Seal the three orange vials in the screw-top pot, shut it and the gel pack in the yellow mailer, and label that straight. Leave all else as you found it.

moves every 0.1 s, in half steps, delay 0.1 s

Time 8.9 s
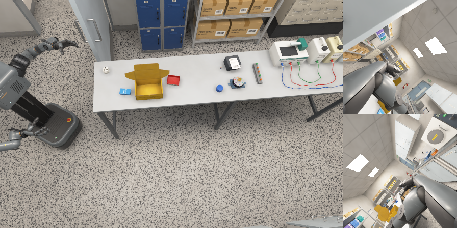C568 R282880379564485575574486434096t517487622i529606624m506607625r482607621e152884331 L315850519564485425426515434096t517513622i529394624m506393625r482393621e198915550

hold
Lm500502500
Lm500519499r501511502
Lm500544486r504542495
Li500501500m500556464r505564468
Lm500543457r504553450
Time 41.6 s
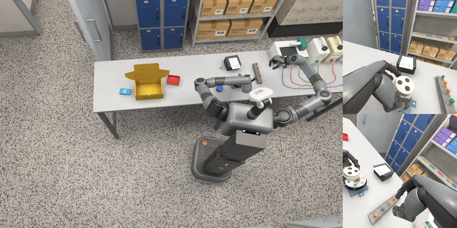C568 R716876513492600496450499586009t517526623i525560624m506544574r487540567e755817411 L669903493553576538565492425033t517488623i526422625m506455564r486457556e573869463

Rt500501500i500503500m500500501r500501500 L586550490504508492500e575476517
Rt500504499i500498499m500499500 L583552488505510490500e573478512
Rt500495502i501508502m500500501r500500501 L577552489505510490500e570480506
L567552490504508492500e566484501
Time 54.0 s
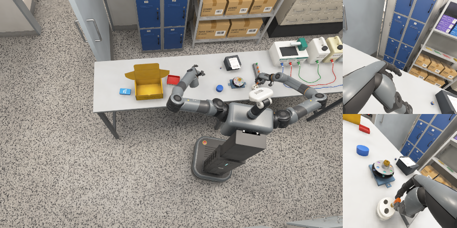C568 R700918497492599494439499579000t517536623i524558624m506545563r486543556e757831413 L571885502567560544561490422053t517501623i528407625m506456575r487460567e515812394

R500524500t504514495i499486494
Rt501505499i499495499
R499504498t500499500i500501500
Rt500499500i500501500
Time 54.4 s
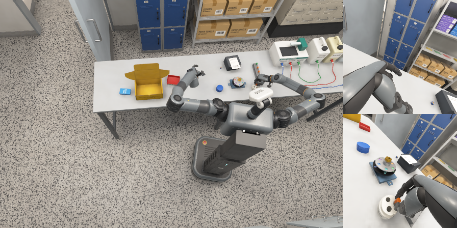C568 R700921497492599494439499579001t517535624i525559625m506545563r486543556e757833413 L571885503567560544561490422053t517501623i528407625m506456575r487460567e515812394

Rt500498500i500502500
R500500500t500498500i500502500
Rt501494500i501505500m500499502r500499502
Rt500494500m500499505r500499505
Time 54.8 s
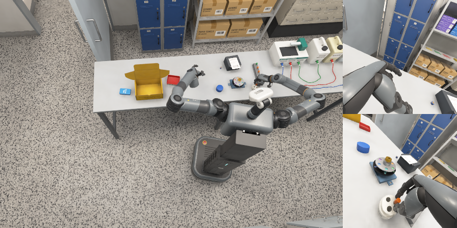C568 R700921497492599495439499579005t517532624i525562625m506545563r486542557e757833413 L571885503567560544561490422053t517501623i528407625m506456575r487460567e515812394

Rm500500506r500499505
Rm500500506r500499505
Rm500500506r500499505
Rm500500505r500499505
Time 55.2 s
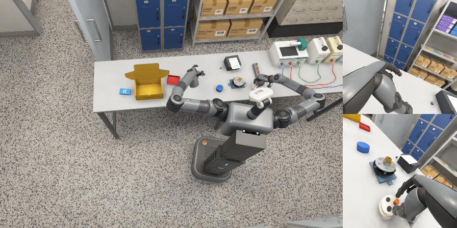C568 R700921497492599495439499579011t517527624i525565625m506544570r487541562e757833413 L571885503567560544561490422053t517501623i528407625m506456575r487460567e515812394

Rm500499504
hold
Rm500500501
R500498500
R500486500
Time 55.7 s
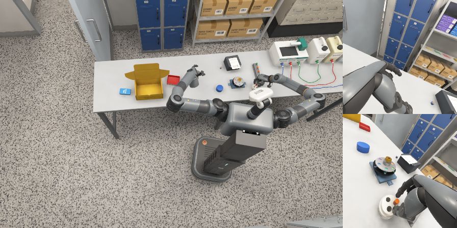C568 R700921497492599494439499579011t517527624i525565625m506544575r487540567e757833413 L571885503567560544561490422053t517501623i528407625m506456575r487460567e515812394

R500472500
R501458504t500505499i500495499
R505452513t500502500i500499500
R514462544t500507499i499494499m500500499r500500499
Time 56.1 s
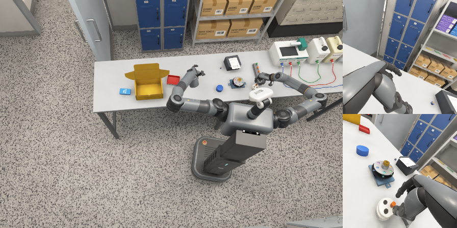C568 R701913498492600495439499579007t517529623i525563624m506544575r487540567e757829412 L571885502567560544561490422053t517501623i528407625m506456575r487460567e515812394

R524482576500498500500t500499500i500502500m500499500r500500501
R528492594m500500501r500500501
R530496598502500499500i500503501m500500501r500500501
R530496593
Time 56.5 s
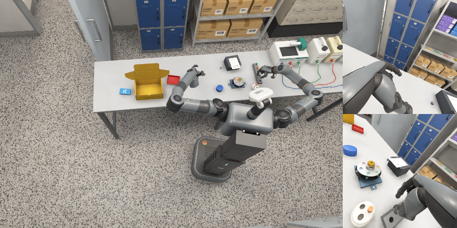C568 R705910514491599494438499579008t517529623i525564624m506544575r487540567e753833419 L571885503567560544561490422053t517501623i528407625m506456575r487460567e515812394

R528494588
R523494575
R518496560
R511498534
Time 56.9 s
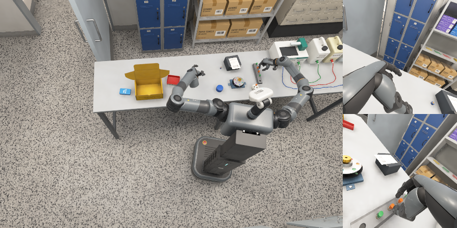C568 R711909533491599495438499579009t517529623i525564625m506544575r487540567e742841434 L570885503567560544561490422053t517501623i528407625m506456575r487460567e515812394

hold
hold
hold
hold
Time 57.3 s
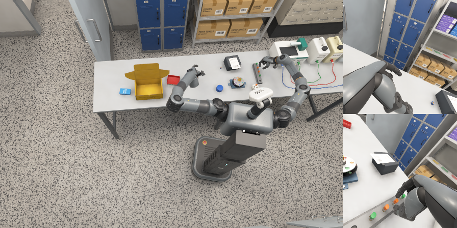C568 R712908534492600495438499579009t517529623i525564625m506544575r487540567e741841435 L571885502567560544561490422053t517501623i528407625m506456575r487460567e515812394

R498522494
R494544489
R493550488
R495542491
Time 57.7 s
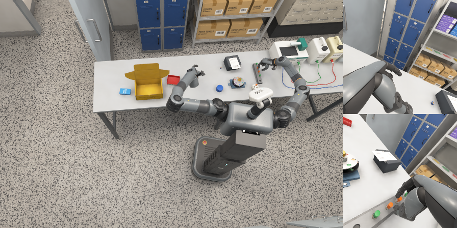C568 R711916532492600495438499579009t517529623i525564625m506544575r487540567e741845434 L571885503567560544561490422053t517501623i528407625m506456575r487460567e515812394

R496534495500502500500
R497528497
R499518498
hold
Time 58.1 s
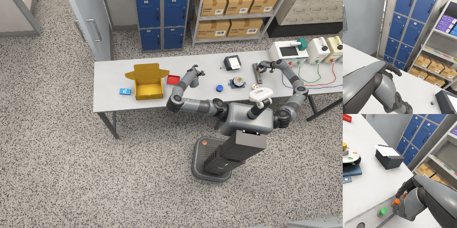C568 R710921532492600495439499579009t517529623i525564625m506544575r487540567e740847434 L571885503567560544561490422053t517501623i528407625m506456575r487460567e515812394

hold
Rt500502501i500496500
Rt500504501i500494500
Rt500504500
Rt500506500i500494500
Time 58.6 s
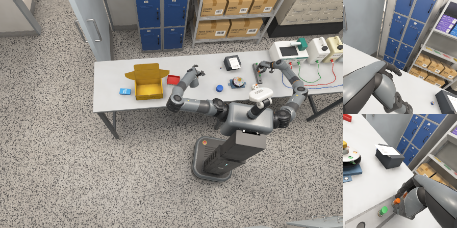C568 R711922532492600495439499579004t517531624i525559625m506544575r487540567e740848434 L571885503567560544561490422053t517501623i528407625m506456575r487460567e515812394

Rt500506500i500494500
Rt500503499i500496498r500500499
Rt501510496i499489495m500500498r500500498
Rt503517493i499483491m500500497r500500497
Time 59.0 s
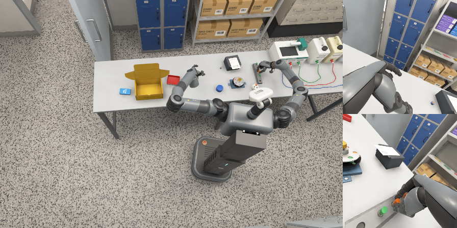C568 R711922532492600495439499579001t516533624i524557625m506544575r487540566e740848434 L571885502567560544561490422053t517501623i528407625m506456575r487460567e515812394

Rt503520493i498482492r500500497
Rm500500497r500500497
Rm500500497r500500497
Rt506518494i499482492m500500497r500500497
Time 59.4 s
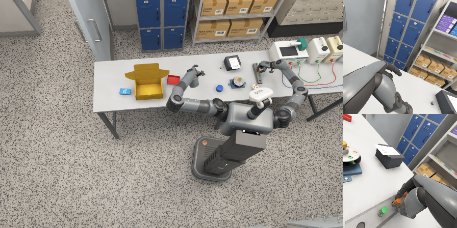C568 R711922532492600495439499579000t514535623i524556624m506544571r487540563e740848434 L571885503567560544561490422053t517501623i528407625m506456575r487460567e515812394

Rm500500497r500500497
R500496500
R500476500m500500497r500501497
R499452496499498498500
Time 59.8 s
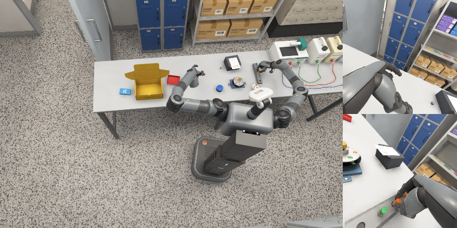C568 R710920532492600495439499579000t514535623i524556624m506544568r487541559e741847434 L571885503567560544561490422053t517501623i528407625m506456575r487460567e515812394

R497438480499494498500m500500497r500501498
R491434459500488500500e535446472
R487446435499482503500t507518494m500500497r500501499
R481462415498476501500
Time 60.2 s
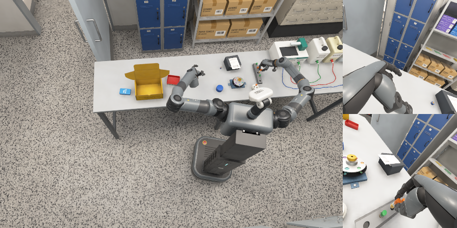C568 R709907524493600495433499574000t515535623i524556624m506544565r487542557e747836428 L570885503567560544561489422053t517501623i528407625m506456575r487460567e515813394

R478480406498472501500
R477494404498472501500
R477504404498472501500
R479508410499474503500
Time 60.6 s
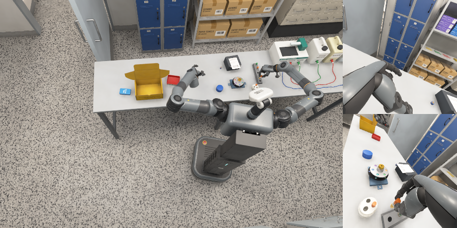C568 R704905503495600493419500559000t516535623i524556624m506544563r487542557e755831416 L571885503567560544561489422053t517501623i528407625m506456575r487460567e515813394

R484512429499480503500
R489518448498486501500
R494526472498492501500
R497532492
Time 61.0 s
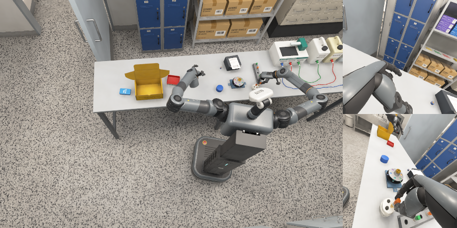C568 R701908492495600493413499550000t516535623i524556624m506544563r487542557e758832411 L571885502567560544561490422053t517501623i528407625m506456575r487460567e515813394

R500522500
hold
R500500500
hold
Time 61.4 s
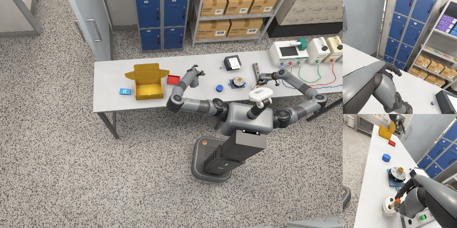C568 R701911492495600492413499550000t516535623i524556624m506544563r487542557e758833411 L571885503567560544561490422053t517501623i528407625m506456575r487460567e515813394

hold
R499504498
R497506499
R499508498
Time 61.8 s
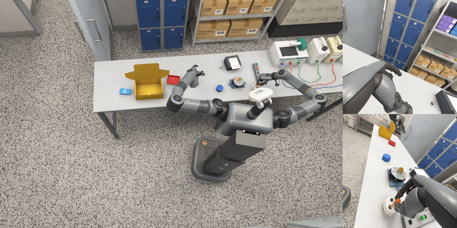C568 R701912492495600492413499550000t516535623i524556624m506544563r487542557e758834411 L571885503567560544561490422053t517501623i528407625m506456575r487460567e515813394

R499506498
R499506498
R500506500t507519493m500501500r500501499
R500508500
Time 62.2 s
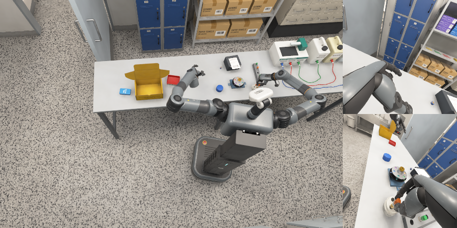C568 R701914491495600492413499550000t516535623i524556624m506544563r486542557e758834411 L571885502567560544561490422053t517501623i528407625m506456575r487460567e515813394

R500508500
R500508500
R500508500
hold
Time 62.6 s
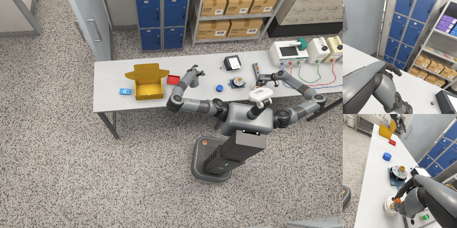C568 R701915491494600492413499550000t517535623i524557625m506545563r486543556e758835412 L570885502567560544561490422053t517501623i528407625m506456575r487460567e515813394

hold
R502500499
R502492499
R500492500
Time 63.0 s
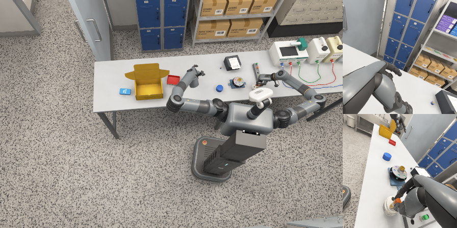C568 R701914491495600492413499550000t517535623i524557625m506545563r486543556e758835412 L571885503567560544561490422053t517501623i528407625m506456575r487460567e515813394

hold
hold
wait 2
R501500502
hold
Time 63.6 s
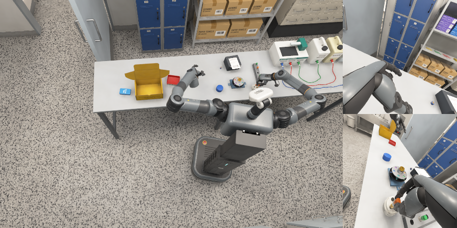C568 R701913491495600492413499550000t517535623i524557625m506545563r486543556e758834412 L571885503567560544561490422053t517501623i528407625m506456575r487460567e515813394

hold
R500504500
R500508500
R500510500
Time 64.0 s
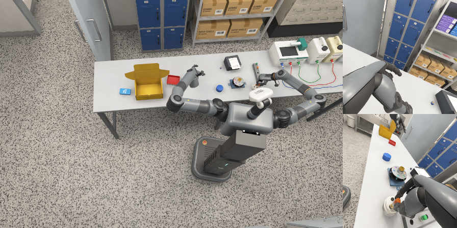C568 R701914492495600492413499550000t517535623i524557625m506545563r486543556e758834412 L571885502567560544561490422053t517501623i528407625m506456575r487460567e515813394

R500508500
R500506500
hold
R499500498
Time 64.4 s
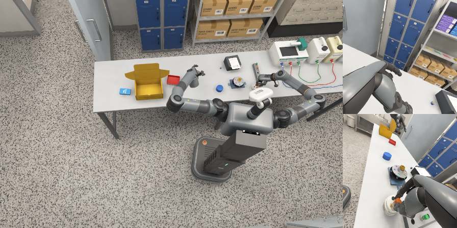C568 R701916492495600492413499550000t517535623i524557625m506545563r486543556e757835412 L571885503567560544561490422053t517501623i528407625m506456575r487460567e515813394

hold
R500502500
R500510500
R500520500
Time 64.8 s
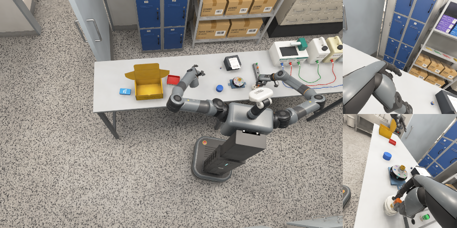C568 R701916492495600492413499550000t517535623i524557625m506545563r486543556e757836412 L571885502567560544561490422053t517501623i528407625m506456575r487460567e515813394

R500526500
R500524500t504514495i499485494
R500514500t501505499i499495499
Rt500499500i500501500
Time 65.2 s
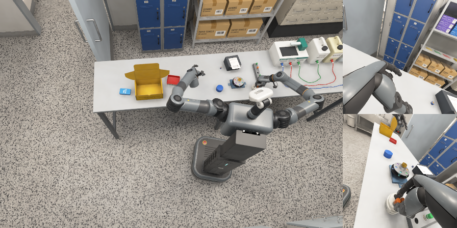C568 R701921492495600492413499550000t517534623i524557625m506545563r486543556e757838413 L571885503567560544561490422053t517501623i528407625m506456575r487460567e515813394

Rt500499500i500501500
Rt500498500i500502500
Rt500498500
Rt501494500i501506500m500500502r500499502
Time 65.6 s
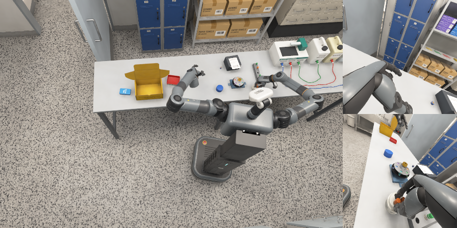C568 R701921492495600492413499550003t516532623i525559625m506545563r486543556e757838413 L571885502567560544561490422053t517501623i528407625m506456575r487460567e515813394

Rm500499506r500499505
Rt500496500m500498507
Rt500499500m500499508r500499505
Rm500500506r500499505
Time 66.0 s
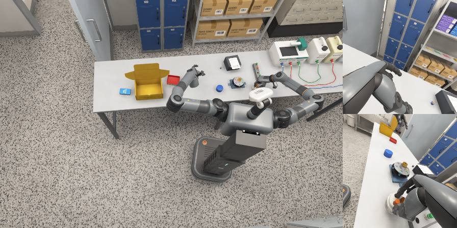C568 R701921492495600492413499550011t517527623i525565625m506543569r487542561e757838413 L571885503567560544561490422053t517501623i528407625m506456575r487460567e515813394

Rr500499505
Rr500499504
Rm500500501
hold
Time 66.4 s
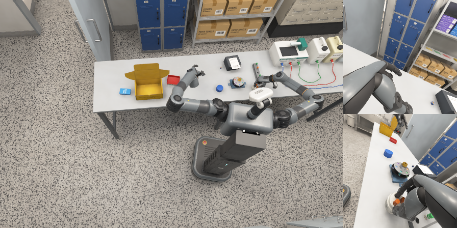C568 R701921492495600492413499550011t517527623i525565625m506544574r487540566e757838413 L571885503567560544561490422053t517501623i528407625m506456575r487460567e515813394

R499498498
R500486500
R501472502i500499500
R502458506t500501500
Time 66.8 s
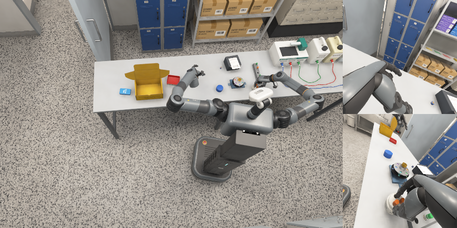C568 R701918492495600492413499550011t517527623i525565625m506544575r487540567e757837413 L571885503567560544561490422053t517501623i528407625m506456575r487460567e515813394

R504450516500504500500
R509462548500514500500
R515482582500524500500t500501500
R518494602500528500500
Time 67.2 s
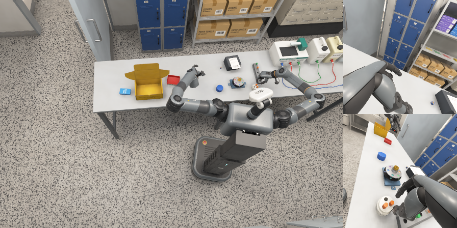C568 R702911499494600493417499556009t517528623i525564625m506544575r487540567e757834414 L571885502567560544561490422053t517501623i528407625m506456575r487460567e515813394

R520496606500530500500e463508556
R519496604502530499500
R521494603501530497500
R520496601501530497500
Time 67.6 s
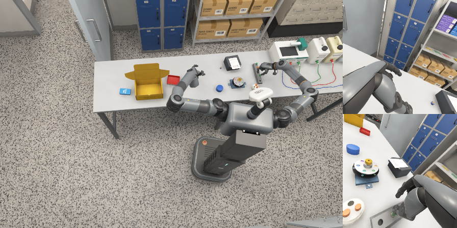C568 R707909524492600494433500574009t517529623i525564625m506544575r487540567e746838429 L571885503567560544561490422053t517501623i528407625m506456575r487460567e515813394

R520496599502530499500
R515498588502526499500
R513498570502520499500
R508498538
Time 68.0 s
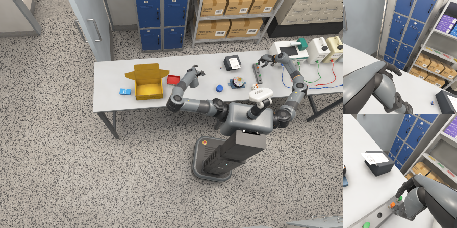C568 R711909542491599495448499585009t517529623i525564625m506544575r487540567e733843440 L570885503567560544561490422053t517501623i528407625m506456575r487460567e515813394

R502498512502504499500
hold
hold
hold
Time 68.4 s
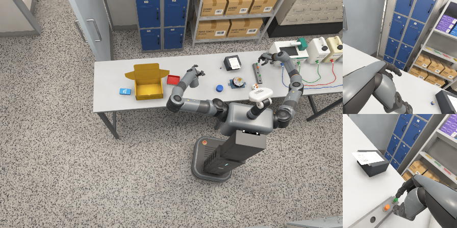C568 R711908544491600496449499586009t517529623i525564625m506544575r487540567e732844441 L571885502567560544561490422053t517501623i528407625m506456575r487460567e515813394

hold
hold
hold
R496522495
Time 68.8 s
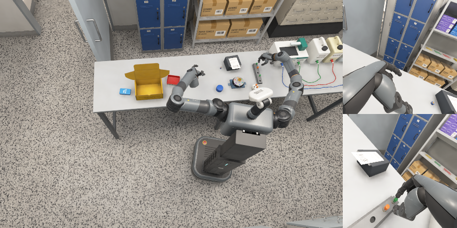C568 R711908544491600496449499586009t517529623i525564625m506544575r487540567e732844441 L570885503567560544561489422053t517501623i528407625m506456575r487460567e515813394

R492544490499502498500
R492550490
R495542493
R497534497
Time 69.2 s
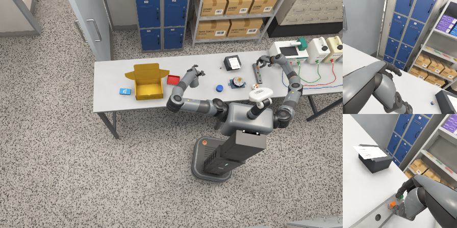C568 R710918542492600496450500587009t517529623i525564625m506544575r487540567e732848441 L571885503567560544561490422053t517501623i528407625m506456575r487460567e515813394

R497528499
R499518498
R500506500502500499500
hold
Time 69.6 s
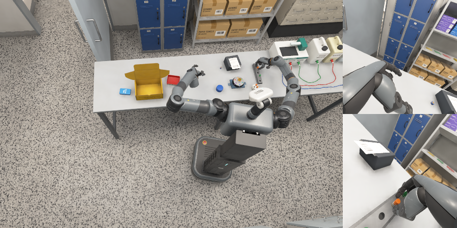C568 R709922542492600496450499587009t517529623i525564625m506544575r487540567e731850441 L571885503567560544561490422053t517501623i528407625m506456575r487460567e515813394

Rt500502500i500496500
Rt500504500i500494500
Ri500494499
Rt499504500i499493499
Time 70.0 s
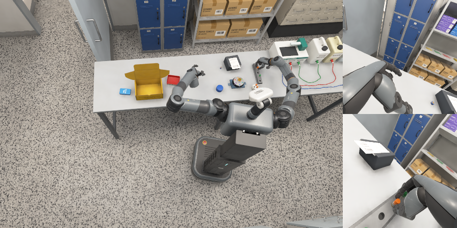C568 R709922542492600496450499587003t517531623i525559625m506544575r487540567e731850441 L571885503567560544561490422053t517501623i528407625m506456575r487460567e515813394

Rt500504500i500494500
Rt500503499i500497499
Rt501510497i499491496m500500498r500500498
Rt503517494i499484492m500500497r500500497
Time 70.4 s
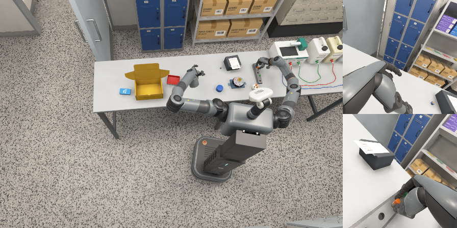C568 R709922542492600496450499587001t516533623i524557625m506544574r487540566e731850441 L571885502567560544561490422053t517501623i528407625m506456575r487460567e515813394

Rt503519493i499483492
Rt504519493i499482492m500500497r500500497
Rt504518494m500500497r500500497
Rm500500497
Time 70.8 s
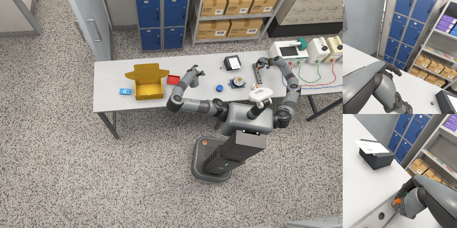C568 R709922542492600496450499587000t515534623i524556624m506544570r487540562e731850441 L571885503567560544561490422053t517501623i528407625m506456575r487460567e515813394

Rm500500497r500500497
R500496500
R501476497t505518494m500500497r500500497
R500458496504500500500
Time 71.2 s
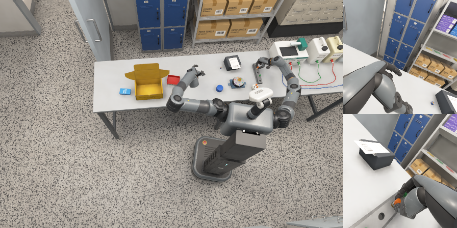C568 R709920542492600496450499587000t515534623i524556624m506544567r487540559e732849440 L571885503567560544561489422053t517501623i528407625m506456575r487460567e515813394

R498462488515504499500m500500497r500501498
R495482476525506497500
R492492467531508497500
R491494463533508498500t506518494m500501499r500501499
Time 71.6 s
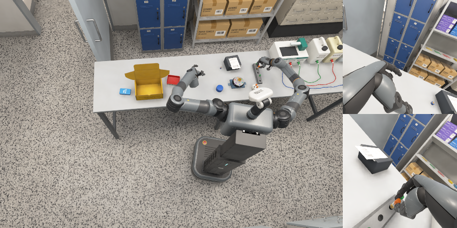C568 R709915538494599513453486587000t515534623i524556624m506544564r487541557e743842432 L571885502567560544561489422053t517501623i528407625m506456575r487460567e515813394

R488494455533510498500
R484490446530514500500
R475486426525518504500e527434462
R471482410520522508500e517422466
